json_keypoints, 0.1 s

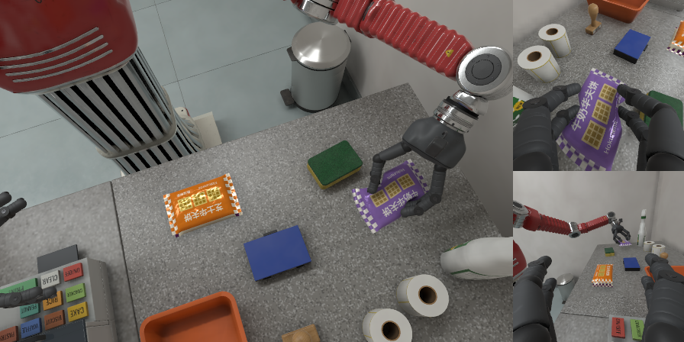R 490 -58 204, -18 98 -7, 98 17 -9, 126, tips 18 -74 147, 18 74 147, -18 74 147, -18 -74 147. L 570 515 79, 39 -63 -67, -85 -53 0, 49, tips 18 33 147, 18 -32 147, -18 -34 147, -18 34 147. Camera 685 270 684, -37 5 -93, 31 95 -8
{"right": {"points": [511.3, -176.0, 211.9, 418.4, -70.7, 210.4, 561.7, -45.8, 196.8], "thumb": [18.4, -73.8, 146.7], "index": [18.4, 73.6, 146.7], "middle": [-18.4, 73.6, 146.7], "ring": [-18.4, -73.6, 146.7]}, "left": {"points": [523.3, 590.2, 159.2, 540.6, 496.4, 78.5, 599.6, 533.1, 78.5], "thumb": [18.4, 33.0, 146.5], "index": [18.4, -32.5, 146.7], "middle": [-18.4, -34.2, 147.1], "ring": [-18.4, 33.6, 147.1]}}

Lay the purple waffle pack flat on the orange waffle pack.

{"right": {"points": [511.3, -176.0, 211.8, 418.4, -70.6, 210.2, 561.8, -45.7, 196.7]}, "left": {"points": [522.4, 587.7, 166.1, 539.3, 493.5, 85.6, 599.0, 530.5, 85.5], "thumb": [18.4, 33.2, 146.6], "index": [18.4, -33.4, 147.0], "middle": [-18.4, -32.3, 146.1], "ring": [-18.4, 31.7, 146.1]}}
